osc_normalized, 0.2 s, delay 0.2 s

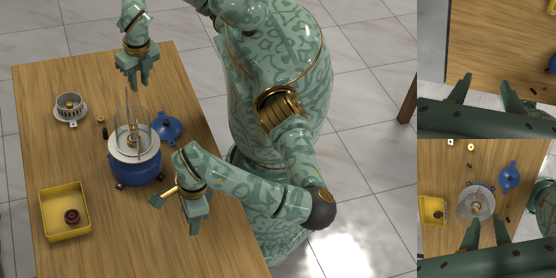R 455 17 312, 0 -1 -100, -91 -43 1, 25. L 427 443 270, 0 -1 -100, 2 -100 1, 55. Base. Camera 636 1118 1361, -22 -62 -75, -96 28 5

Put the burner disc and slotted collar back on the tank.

[0.180, -0.190, -0.109, 0.005, 0.003, 0.123, 0.54, 0.000, 0.000, 0.000, 0.000, 0.000, 0.000, -0.01, 0.000, 0.000, 0.000]
